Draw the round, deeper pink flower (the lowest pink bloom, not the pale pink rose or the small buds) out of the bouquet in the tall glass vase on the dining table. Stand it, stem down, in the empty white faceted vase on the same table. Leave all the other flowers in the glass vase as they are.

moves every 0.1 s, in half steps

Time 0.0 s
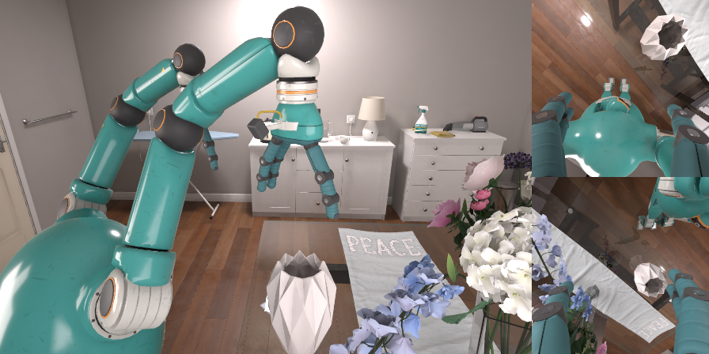C520 R510555367500600500437500578126t500425646i512574647m488574647e456534404 L455561444500600500563500422126t500575645i512426647m488426647e399535483

Rt500501500i500499500m500499500
R506504506498498497500t500509500i500491500m500491500 L491504505
R514508513498498492500t500507502i500497501m500497501 L478508515
R527516523497494483500t500514504i500490503m500490503 L460514530
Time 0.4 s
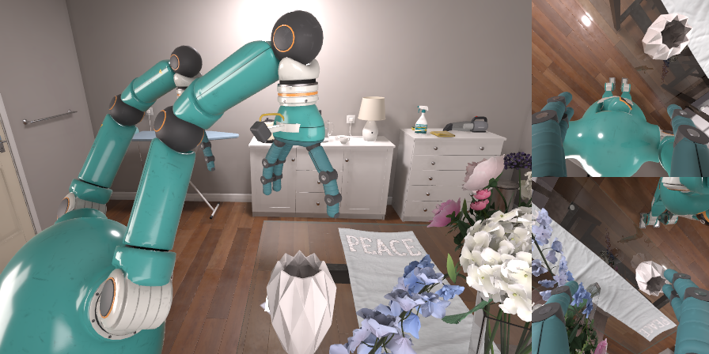C520 R511556368503600499437503577119t500432646i512568647m488568647e455535405 L453562445500600500563500422126t500575645i512426647m488426647e397535485

R541524534495492475500t500502499i500497499m500497499e496528546 L441520541
R548528544492490470500t500499498i500499499m500499499e497540559 L427524549
R554530545493490467500t500497497i500501498m500501498 L422528552
R553532543493490467500t500501500e493542555 L422528552e439530570
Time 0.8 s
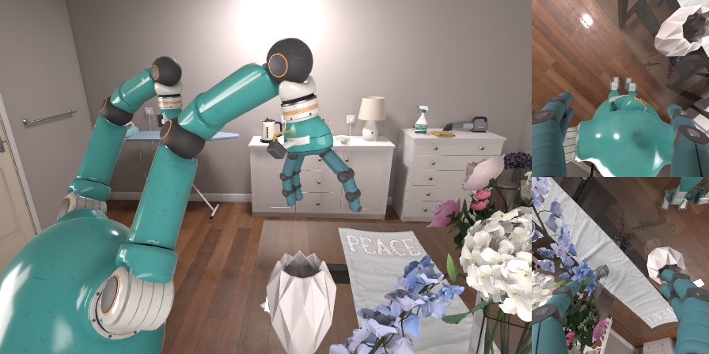C520 R523562378527596495434522571113t500434646i512565647m488565647e454542416 L436568457501600500563500422126t500575645i512426647m488426647e384537499

R553532541493490467500t500514503i500489502m500489502e499552558 L422528552
R553532541493488467500t500501500i500498500m500498500e505558557 L423528554
R553530541493488467500t500506500i500495501m500495501e505562553 L420526553
R552530539493490467500t500494498i500503499m500503499 L420528553
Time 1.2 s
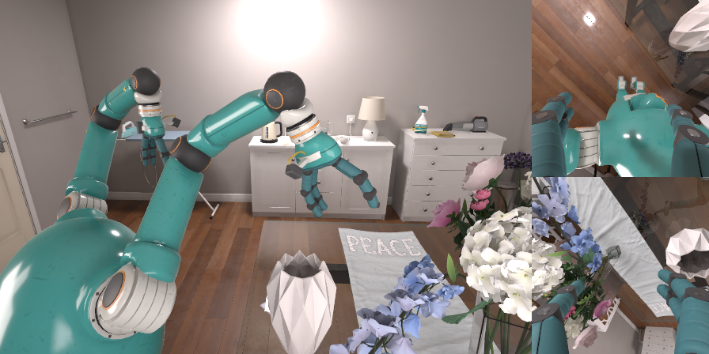C520 R536569387550586493436543564101t500441647i512560648m488560648e454554429 L418575468501600500563500422126t500575645i512426647m488426647e368545512

R551530537493490467500i500503499m500503499 L422528552
R552526535493490467500 L425524550
R551528533494490469500 L430524547
R551528533494488469500 L443520537
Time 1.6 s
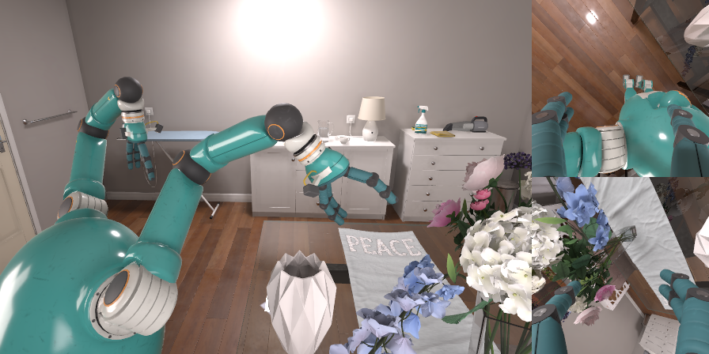C520 R546574394567574493442558557109t500436646i512562647m488562647e452565436 L404580478501600500563500422126t500575645i512426647m488426647e351555519

R552528530493488467500 L463514524
R553526527493490467500 L480508514
R552524526493490467500
R550522522493490467500e502542515
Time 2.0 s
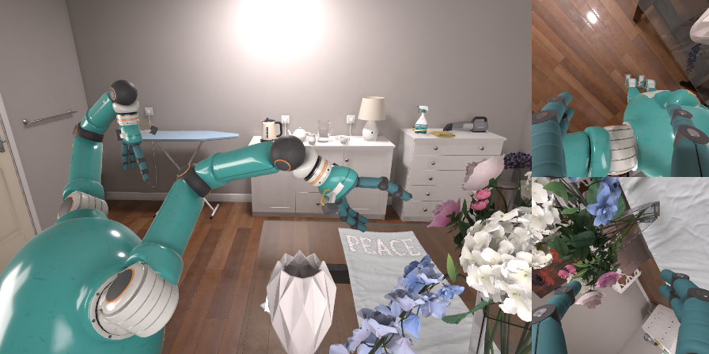C520 R560580401585552496456576548109t500436646i512563647m488563647e452576442 L398582482500600500563500422126t500575645i512426647m488426647e345560521

R549522520493488467500
R548518519493488467500
R548518516493490467500 L500500500
R547514510494490469500
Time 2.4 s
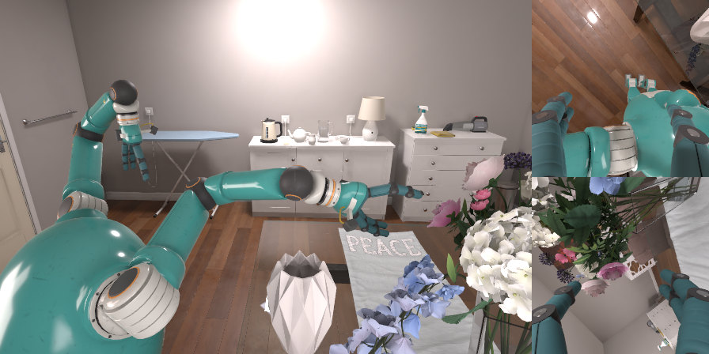C520 R569583404595533501470586541109t500436646i512563647m488563647e455587444 L398582482500600500563500422126t500575645i512426647m488426647e346559521

R543512507495490471500
R533508504495492475500
R523506503497494483500
R512502500498496489500
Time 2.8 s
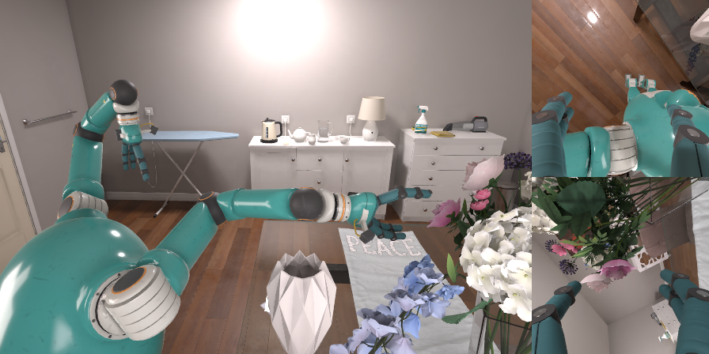C520 R577585406599515506484592536109t500436646i512563647m488563647e461598445 L398581482500600500563500422126t500575645i512426647m488426647e346559521

hold
hold
hold
R504500502t500501500
R515500503500502500500t500506500i500496500m500496500e505494497
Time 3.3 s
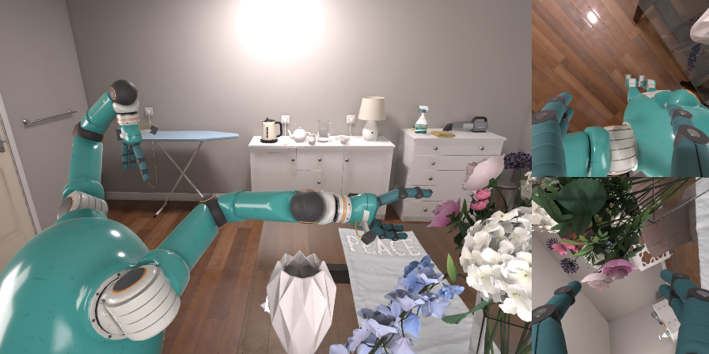C520 R577585406599514507485592536109t500436646i512563647m488563647e462599445 L398581482500600500563500422126t500575645i512426647m488426647e346559521

R529500502501502497500e516500495 Le505504504
R546500504500504493500i500496500m500496500e528512493
R559506505499506491500i500497500m500497500e538520490
R562500503500504493500t500499500i500499500m500499500e542510485
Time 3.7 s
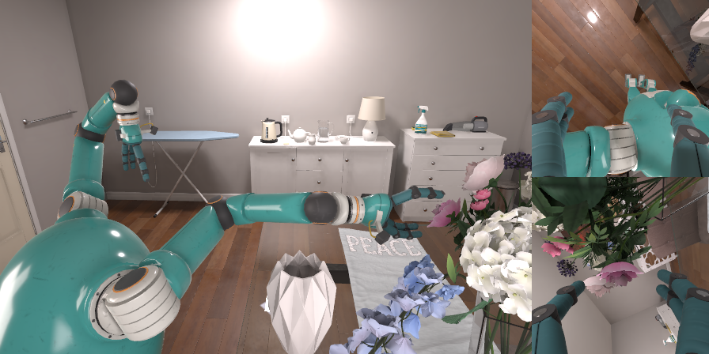C520 R587585407600509504490593536099t500442646i512558647m488558647e468601443 L398582482500600500563500422126t500575645i512426647m488426647e346560521

R558502501t500509501i500492501m500492501e543504482
R542502501t500501500i500498500m500498500e533500485
R527504503t500509501i500492501m500492501e520500491
R513502502t500497499i500502499m500502499
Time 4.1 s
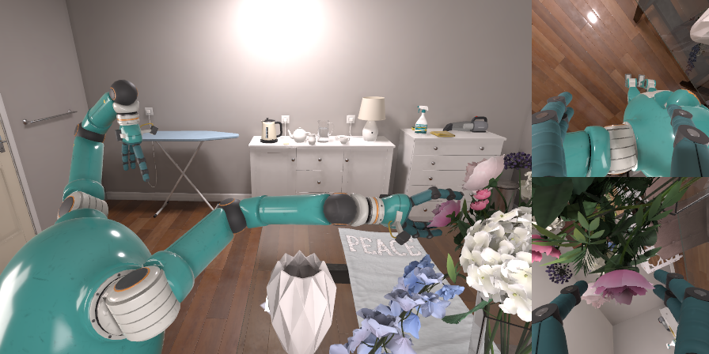C520 R597586407600508503491593537090t500446646i512553647m488553647e475601440 L398582481500600500563500422126t500575645i512426647m488426647e346560521

Ri500503499m500503499
Rt500495499
hold
R501500502t500506500i500496500m500496500
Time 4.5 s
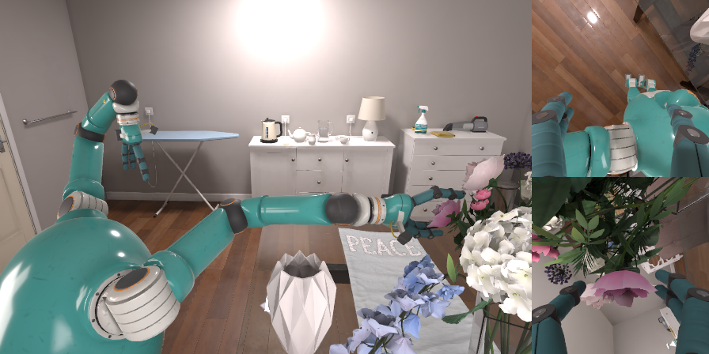C520 R597585407600508503491593537095t500443646i512556646m488556646e475601440 L398581481500600500563500422126t500575645i512426647m488426647e346560521

R507500500t500507500i500495500m500495500
R514502501501500497500t500505500i500494500m500494500
R514502501i500495500m500495500
R510502501i500494500m500494500
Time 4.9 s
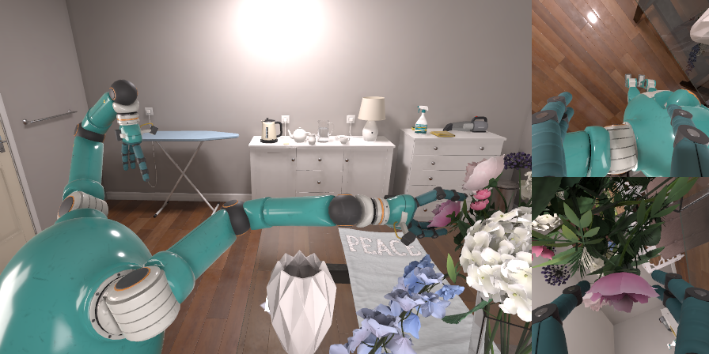C520 R599586407600507503492593537084t500449646i512551646m488551646e477602439 L398581481500600500563500422126t500575645i512426647m488426647e346560521

Rt500501500i500494500m500495500
Rt500503500i500495500m500495500
Rt500504500i500495500m500495500
Rt500504500i500495500m500495500
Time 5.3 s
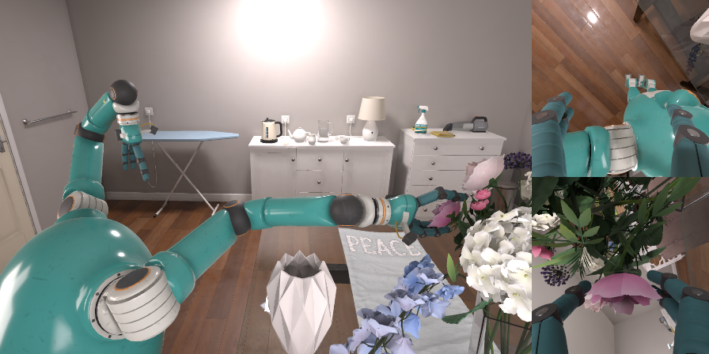C520 R600586407600507503493593537075t500451646i512544646m488544646e477602439 L398581482500600500563500422126t500575645i512426647m488426647e346560521

Rt500504500i500495500m500495500
Rt500504500i500495500m500495500
Rt500499500i500495500m500500501
Rt500498500i500495500
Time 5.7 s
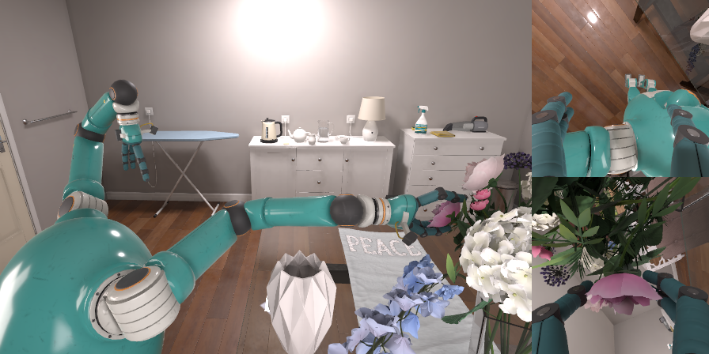C520 R600586407600507503492593537069t500454646i512538646m488542646e477602439 L398581482500600500563500422126t500575645i512426647m488426647e346560521

Ri500495500
Ri500495500m500500499
R500496500500498500500i500495500
R498484504i500495500
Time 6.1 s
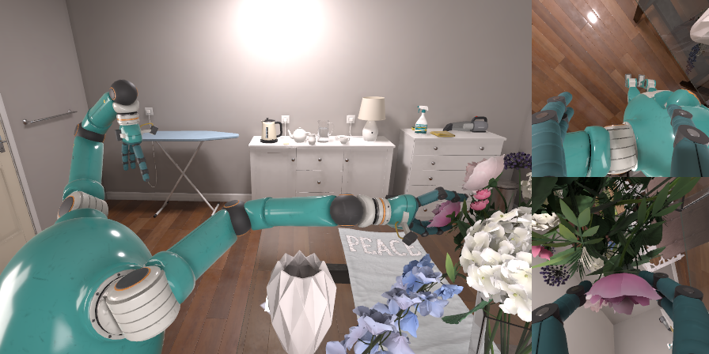C520 R600586407600507503492593537069t500452646i512533646m488542647e477602439 L398581482500600500563500422126t500575645i512426647m488426647e346560521

R493468508i500495500
R488446516498500501500i500495500e485454502
R483426523497500499500i500495500e476440502
R477414527497500499500i500495500
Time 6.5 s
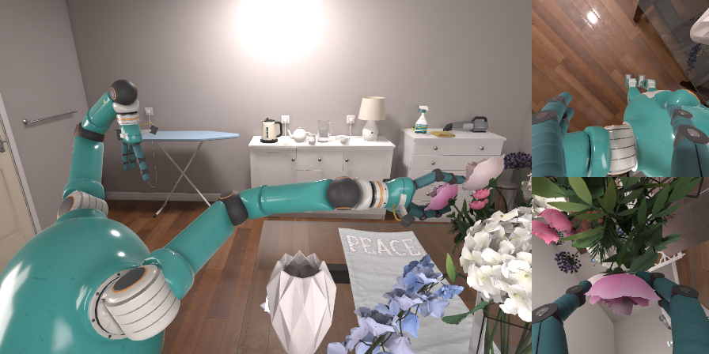C520 R598574410600507504493593536067t500451645i512528647m488542646e474593439 L398581481500600500563500422126t500575645i512426647m488426647e346559521

R475412533496500498500i500495500
R474406536496500498500i500495500
R474406538496500498500i500495500e469440495
R473404537496500498500i500494500e470442492
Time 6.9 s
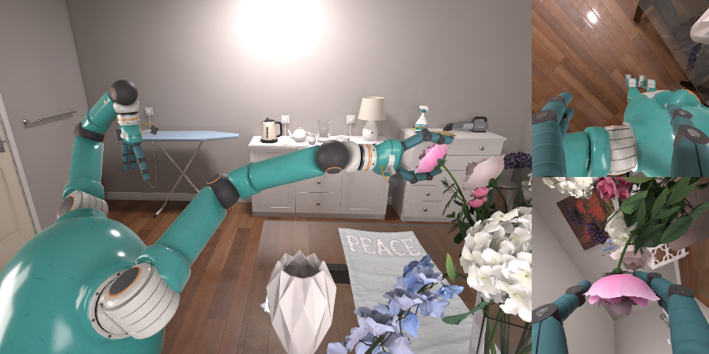C520 R592554418600505504494594533065t500451645i512525647m488542646e468581439 L398581482500600500563500422126t500575645i512426647m488426647e346560521

R471408538496500498500i500494500e478448490
R470412540496500498500i500494499
R467414547495500496500i500494499
R461420552494500494500i500494499
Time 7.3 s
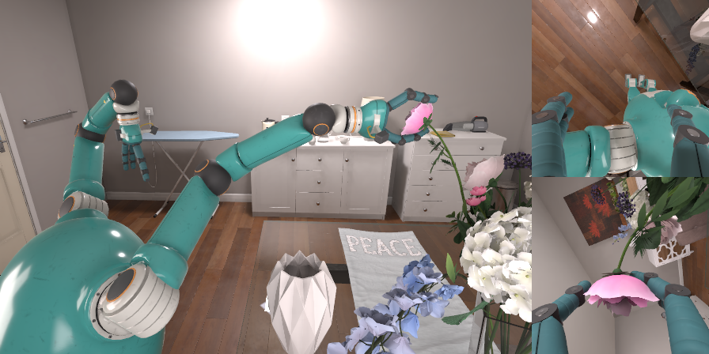C520 R585534427600503503496595530064t500450645i512520647m488542646e463572437 L398581482500600500563500422126t500575645i512426647m488426647e346560521

R456428560493498495500
R452434565492498493500i500495500
R449444568491500492500i500495500
R444452571492502493500i500494499
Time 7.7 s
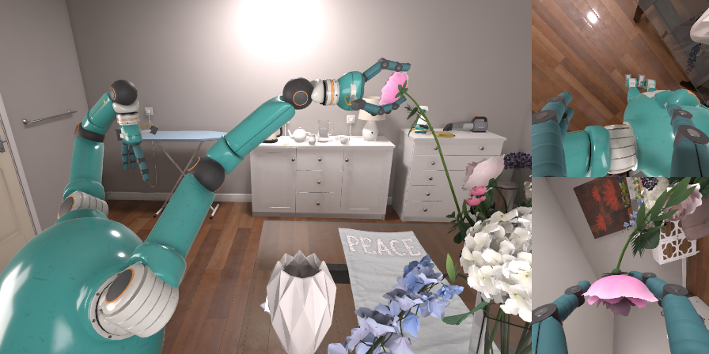C520 R576521439600499504500597525064t500450645i512519647m488542646e460570437 L398581481500600500563500422126t500575645i512426647m488426647e346560521

R440454572495502496500i500493499
R432458562501502497500t500503500i500498499m500499500
R423462554507506500500t500506500i500498499m500495500
R415462544511508503500t500508500i500497499m500494500
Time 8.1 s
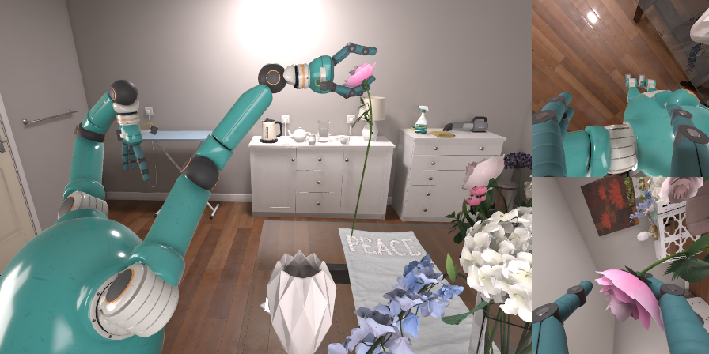C520 R562512453600496502504597523058t500452645i512514646m488542646e455570438 L398581482500600500563500422126t500575645i512426647m488426647e346560521

R410462536513510502500m500495500
R407466526515512503500t500505500i500495499m500495500
R403468519518514503500t500505500i500495499m500495500
R402472510519516501500t500505500i500495500m500495500
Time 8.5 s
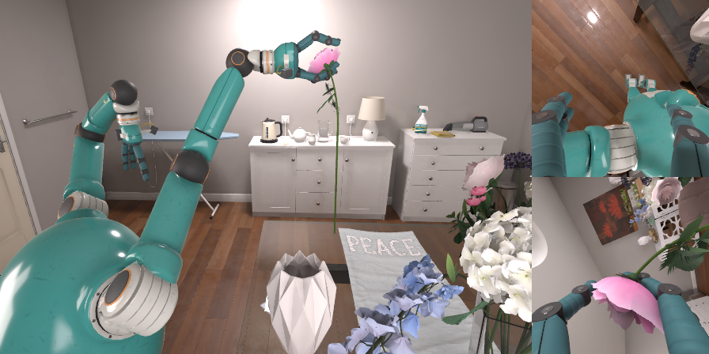C520 R542504460600498492504594533045t500460645i512510645m488536646e450565437 L398581482500600500563500422126t500575645i512426647m488426647e346560521

R402478506519516501500t500505500i500495500m500495500
R400486502519514501500i500495500m500496500
R399494496519514501500t500505499i500494499m500496500
R398504494519516501500t500506499m500496500
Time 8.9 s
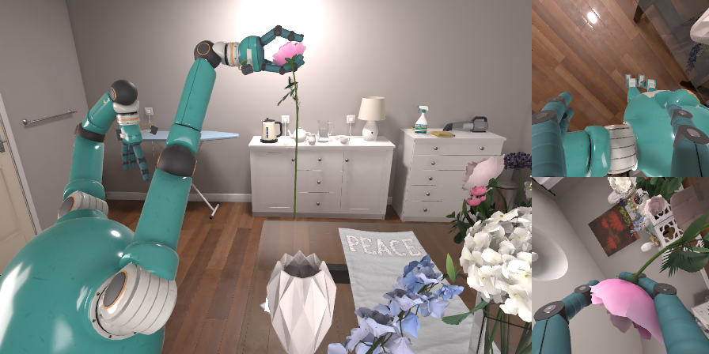C520 R520500461598500481509589545038t500463646i512506646m488531646e442562436 L398581482500600500563500422126t500575645i512426647m488426647e346560521

R401510492518516499500
R415522493513512499500t500506499i500496499
R433528495512510500500
R457528497507506500500t500506499
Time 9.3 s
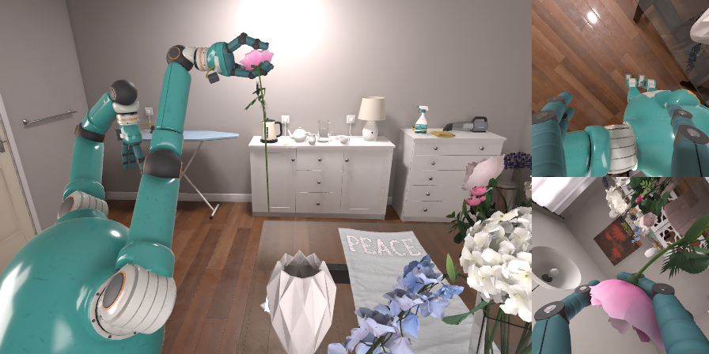C520 R499503459596502471514583555035t500464645i512504646m488529646e433565438 L398581482500600500563500422126t500575645i512426647m488426647e346560521

R476520498504504500500
R490512499
hold
hold
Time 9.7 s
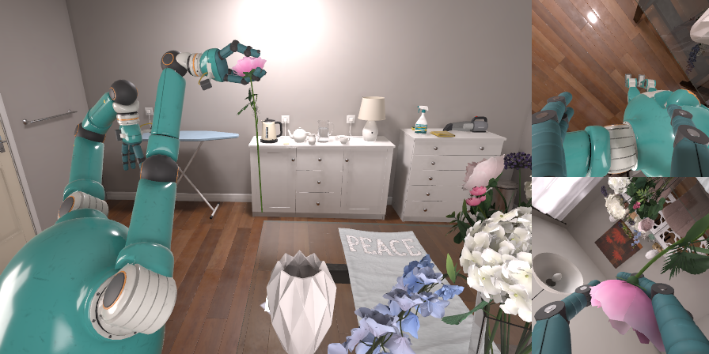C520 R494507459595503469516581557034t500465645i512503646m488529646e431569439 L398581482500600500563500422126t500575645i512426647m488426647e346560521

hold
hold
R506494499497500499500t500506499i500496499m500497499
R511486496493500500500e518494499
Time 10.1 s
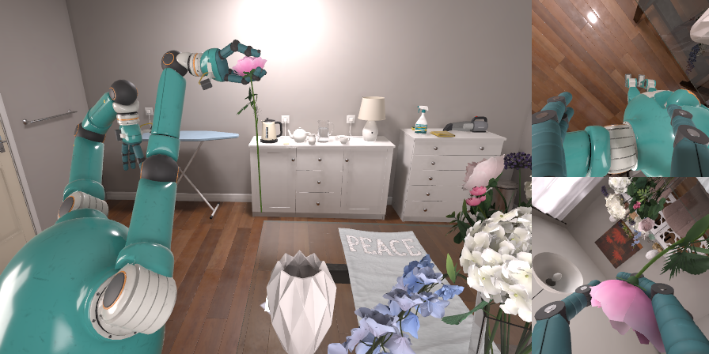C520 R495506459595503469516581556033t500465645i512503646m488528646e431568439 L398581482500600500563500422126t500575645i512426647m488426647e346560521

R520480491488500500500e525488499
R530476487486500499500m500499500e524490498
R535474484481500499500t500503500i500498500m500500501
R536474482479502500500
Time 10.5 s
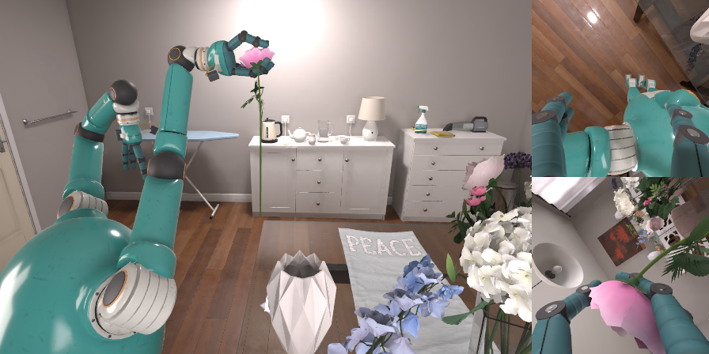C520 R501501456595499468517587547031t500466645i512502646m488527646e436566438 L398581482500600500563500422126t500575645i512426647m488426647e346560521

R538480482481502499500
R539486484480500498500t500504499i500497499m500498500
R539492487478500499500
R535498493478500499500
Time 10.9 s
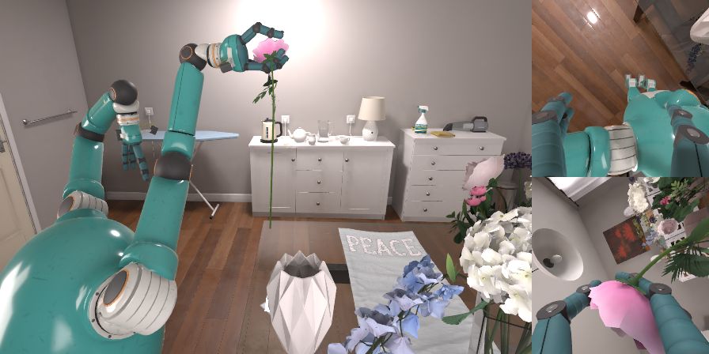C520 R508498453595494468517592534030t500466646i512501646m488527647e440567439 L398581482500600500563500422126t500575645i512426647m488426647e346560521

R532506500480502498500
R531512505481502499500
R524516509484500500500
R518518511486500499500
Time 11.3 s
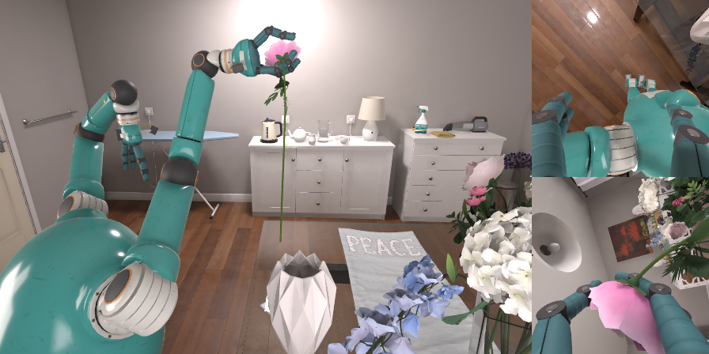C520 R515499453594489469518596520030t500467645i512501646m488527646e442572441 L398581482500600500563500422126t500575645i512426647m488426647e346560521

R511514512488500500500
R507508508493500500500
R503504505
hold
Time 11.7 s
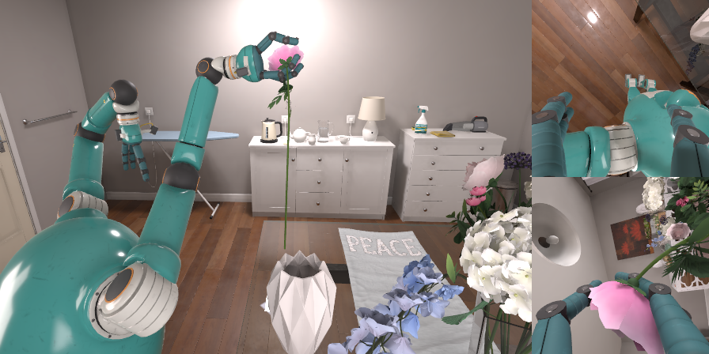C520 R517502455594486470518597513030t500467645i512501646m488527646e443575442 L398581482500600500563500422126t500575645i512426647m488426647e346560521

hold
hold
R513500499500502500500
R527504498500504500500
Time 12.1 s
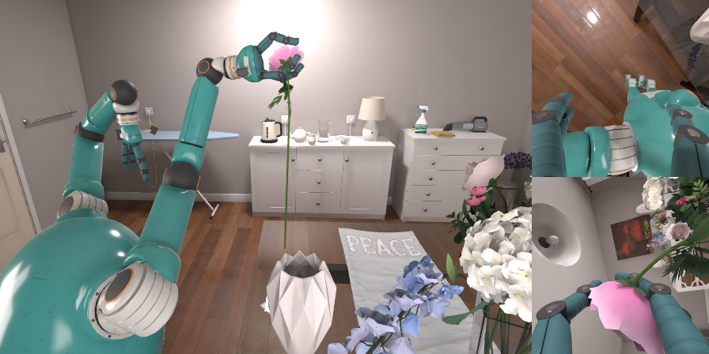C520 R518502455594486469519597513029t500467645i512501646m488527646e444575442 L398581482500600500563500422126t500575645i512426647m488426647e346560521

R537518500500504500500
R540534502500504500500
R538556506497504499500
R530574513
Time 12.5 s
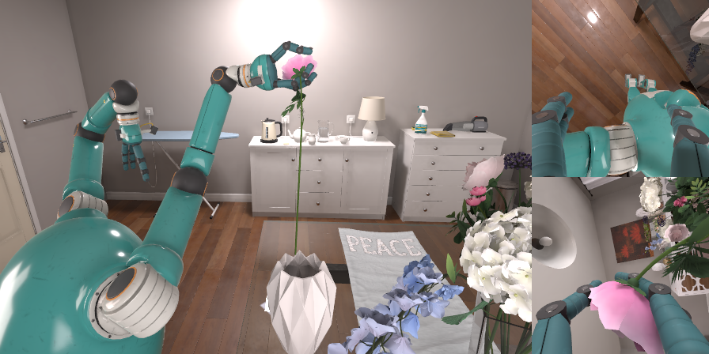C520 R527509456593486466519598511029t500467645i512501646m488527646e448581444 L398581481500600500563500422126t500575645i512426647m488426647e346560521

R513586523495502499500e509590520
R496590530492502498500e516600516
R489592537492500498500e517600509
R487588538492500498500e517592502
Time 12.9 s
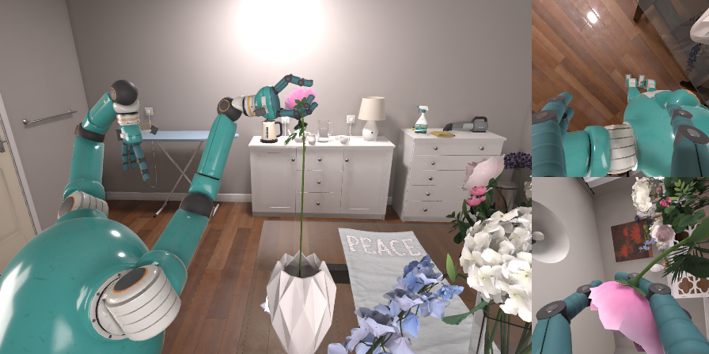C520 R527529462593482467521598506029t500467645i512501646m488527646e450601447 L398581482500600500563500422126t500575645i512426647m488426647e346560521

R487590538489500497500e521588497
R490590538489500497500e525586490
R490588536489500497500t500504500i500497499m500498500e529578486
R491594533490500499500e530576480
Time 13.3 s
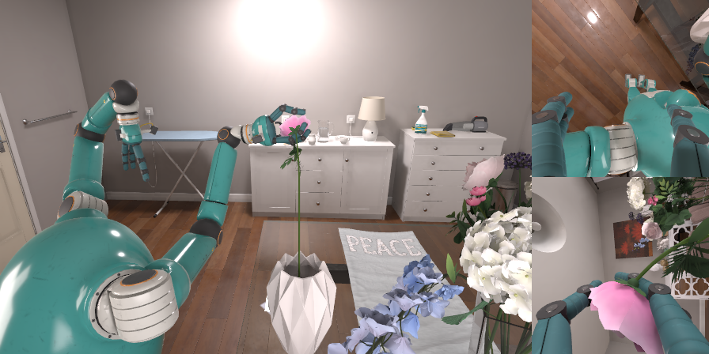C520 R524548470592477469523597498029t500467645i512500645m488526646e455621445 L398581482500600500563500422126t500575645i512426647m488426647e346560521

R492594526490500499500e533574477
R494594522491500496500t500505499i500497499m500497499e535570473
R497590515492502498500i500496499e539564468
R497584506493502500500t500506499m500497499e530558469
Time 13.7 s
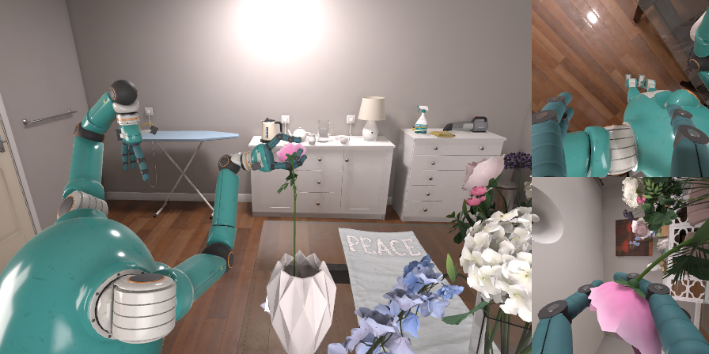C520 R523567475592474470525596492026t500468646i512499645m488525646e463636439 L398581482500600500563500422126t500575645i512426647m488426647e346560521

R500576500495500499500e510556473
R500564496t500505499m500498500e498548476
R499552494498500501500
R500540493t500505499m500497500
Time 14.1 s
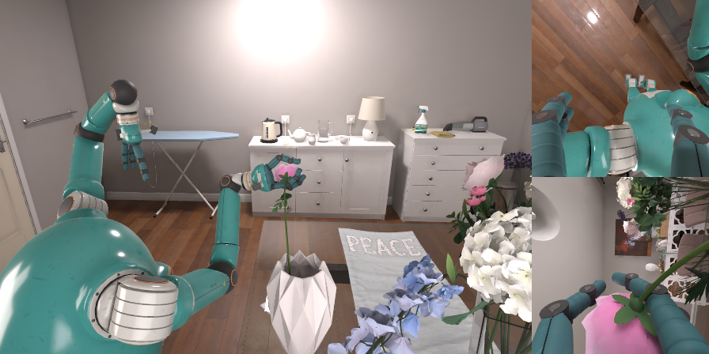C520 R523584475592472472526596488020t500472645i512496645m488524646e464647434 L398581481500600500563500422126t500575645i512426647m488426647e346560521

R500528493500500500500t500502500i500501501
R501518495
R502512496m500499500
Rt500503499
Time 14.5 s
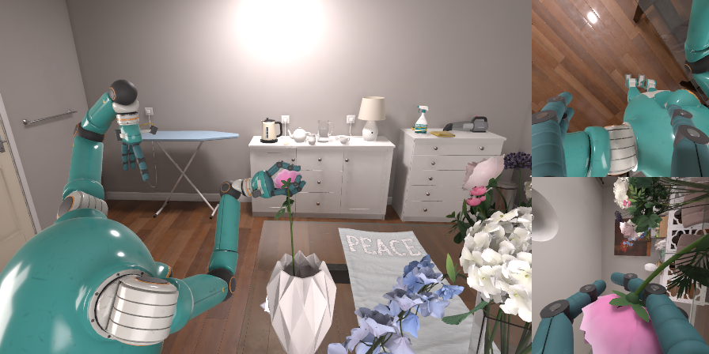C520 R522588474592471472526596488020t500471645i512495645m488522646e463651432 L398581481500600500563500422126t500575645i512426647m488426647e346560521

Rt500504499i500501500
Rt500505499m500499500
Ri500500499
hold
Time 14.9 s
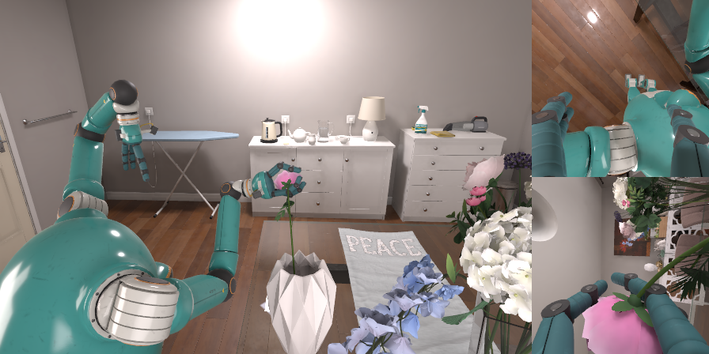C520 R523588473592472472526596488017t500474645i512496644m488521646e463651432 L398582481500600500563500422126t500575645i512426647m488426647e346560521

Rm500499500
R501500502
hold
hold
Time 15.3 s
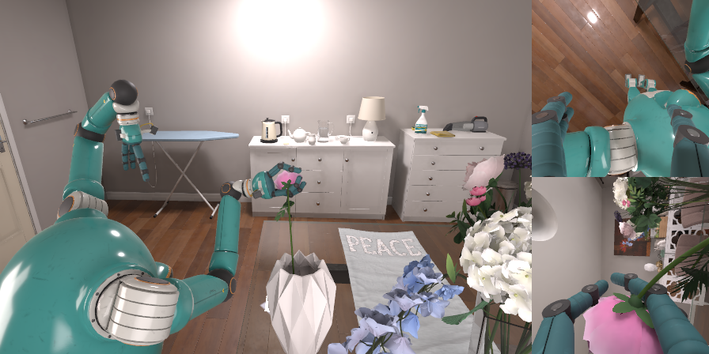C520 R523588474592472472526596488016t500475645i512495644m488521646e463651432 L398581481500600500563500422126t500575645i512426647m488426647e346560521

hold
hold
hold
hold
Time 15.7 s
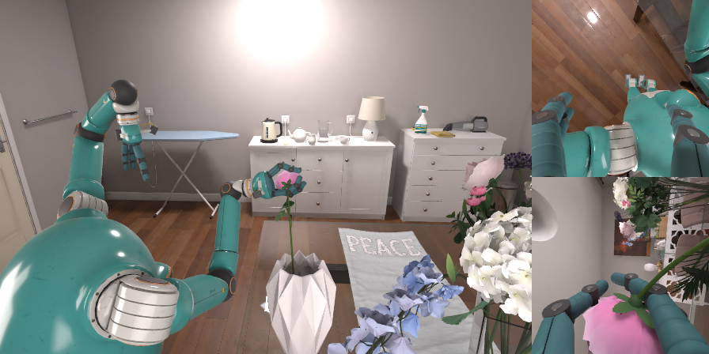C520 R523588474592472472526596488016t500475645i512496644m488521646e463651432 L398581481500600500563500422126t500575645i512426647m488426647e346560521

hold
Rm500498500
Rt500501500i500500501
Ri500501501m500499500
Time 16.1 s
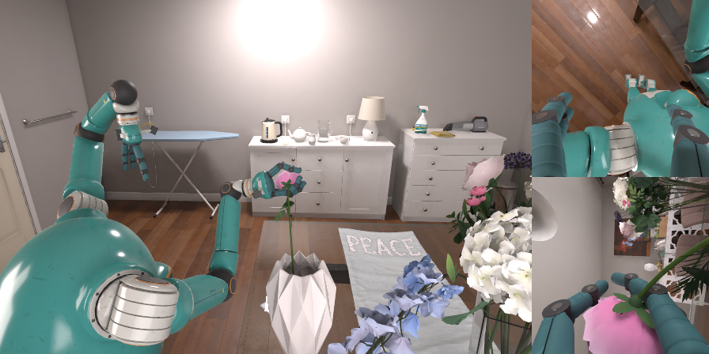C520 R523588474592472472526596488016t500475645i512496644m488520646e463651432 L398581481500600500563500422126t500575645i512426647m488426647e346560521

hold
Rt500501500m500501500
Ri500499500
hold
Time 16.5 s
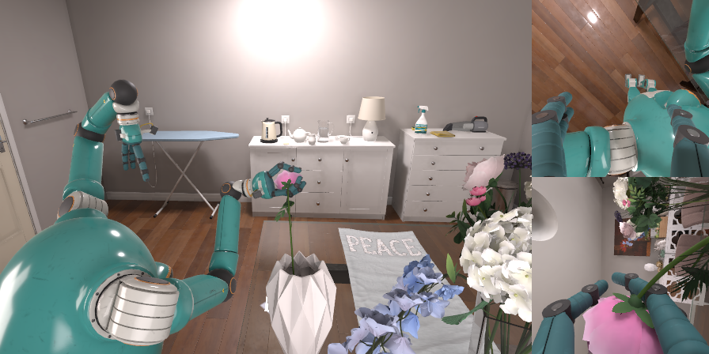C520 R523588474592472472526596488017t500474645i512497645m488521646e463651432 L398581481500600500563500422126t500575645i512426647m488426647e346560521

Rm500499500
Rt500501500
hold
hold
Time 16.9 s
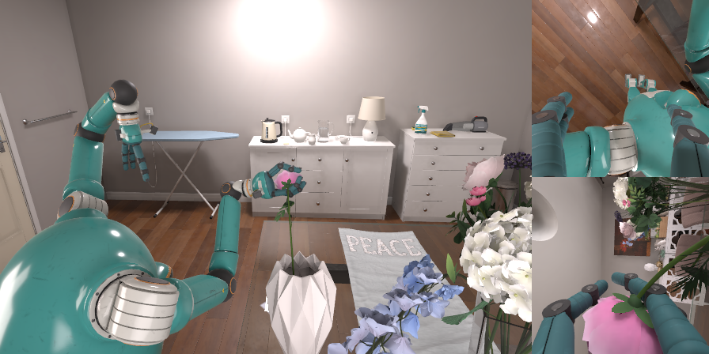C520 R523588474592472472526596488017t500474645i512496645m488521646e463651432 L398581481500600500563500422126t500575645i512426647m488426647e346560521

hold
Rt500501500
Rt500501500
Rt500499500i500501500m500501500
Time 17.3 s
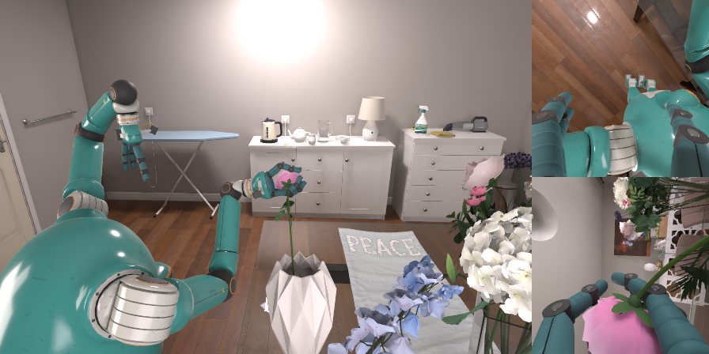C520 R523588474592471472526596488017t500474645i512496645m488521646e463651432 L398581481500600500563500422126t500575645i512426647m488426647e346560521

Rt500497500i500503500m500503500
Rt500496500i500505500m500505500
Rt500493500i500511501m500507500
Rt500486500i500529501m500517500
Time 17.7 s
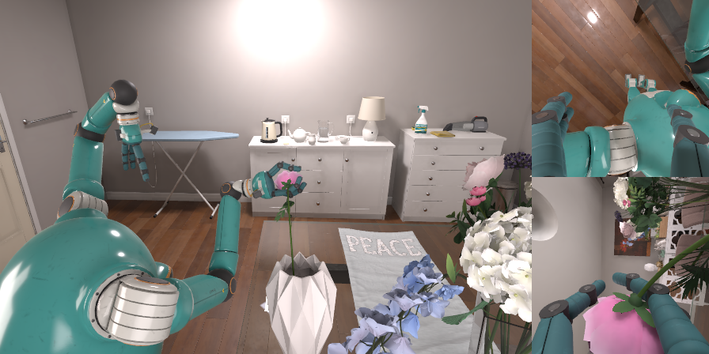C520 R523588474592471472526596487026t500469645i512499644m488526646e463651432 L398581481500600500563500422126t500575645i512426647m488426647e346560521

Rt500483500i500548499m500523499
Rt500488500i500546497m500522499
Rt500497500i500539495m500515499
Rt500496500i500513500m500510500
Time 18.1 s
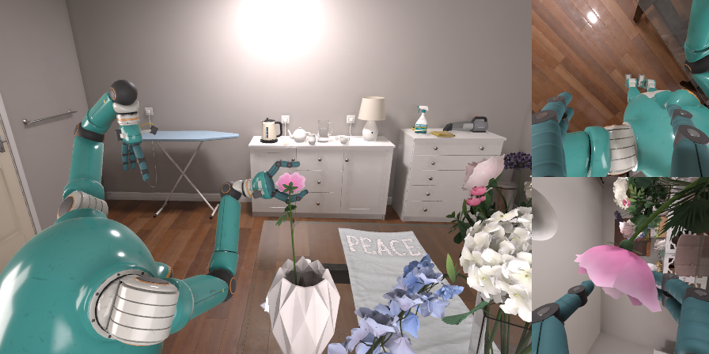C520 R523588474592472472526596488077t500455645i512548643m488550646e463651432 L398582482500600500563500422126t500575645i512426647m488426647e346560521

Rt500488500i500506503m500508501
Rt500483500i500506504m500510501
Rt500489500m500505501
Rt500496500m500501500
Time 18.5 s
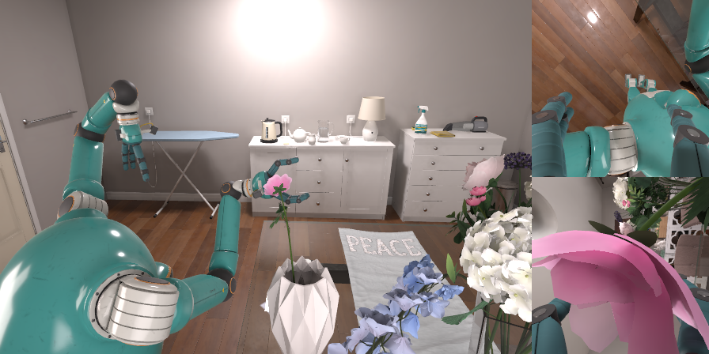C520 R523588474592472472526596488100t500442646i512557646m488560646e463651432 L398581482500600500563500422126t500575645i512426647m488426647e346560521

Rm500498500
hold
hold
R496502500t500494500i500506500m500506500
